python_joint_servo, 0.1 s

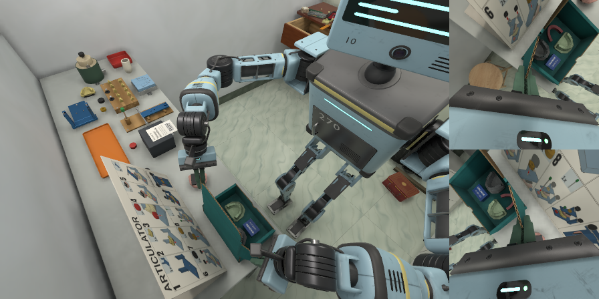R joints 112 34 -82 80 -84 71 -19, 624 -135 144, 19 40 -90, 90 -44 0, 2. L joints 105 33 -69 80 -92 79 -20, 625 140 144, 19 -40 -90, -90 -43 0, 3. Torso joints 424. Base. Camera 765 177 781, -36 -48 -80, -81 59 1
right.servo_j([1.963, 0.602, -1.438, 1.405, -1.474, 1.243, -0.335])
right.gripper.move(0.002)
left.servo_j([1.826, 0.582, -1.212, 1.403, -1.608, 1.370, -0.354])
left.gripper.move(0.003)
torso.move(0.424)
base.move(0.000, 0.000, 0.000)

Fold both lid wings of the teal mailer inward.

right.servo_j([1.978, 0.624, -1.464, 1.502, -1.556, 1.208, -0.091])
right.gripper.move(0.004)
left.servo_j([1.827, 0.603, -1.229, 1.500, -1.684, 1.344, -0.117])
left.gripper.move(0.005)
